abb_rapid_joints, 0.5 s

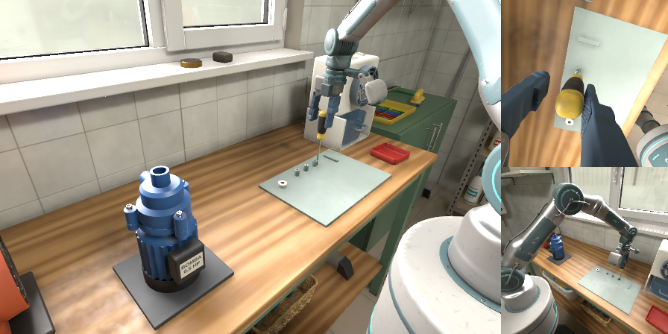R joints 8 42 86 0 52 -119, 650 -81 175, 0 1 -100, -94 -35 0, 51. Torso joints 271. Base. Camera -127 487 539, 81 -31 -50, -35 -94 3
MoveAbsJ [7.5,42.0,85.6,0.4,52.3,-118.6], vmax, fine, tool0;
g_MoveTo 51.0;
Set_torso [271.4];
Set_base [0.0,0.0,0.0];

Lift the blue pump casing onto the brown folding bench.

MoveAbsJ [7.5,42.0,85.5,0.4,52.4,-118.5], vmax, fine, tool0;
g_MoveTo 53.8;
Set_base [0.1,0.0,0.0];
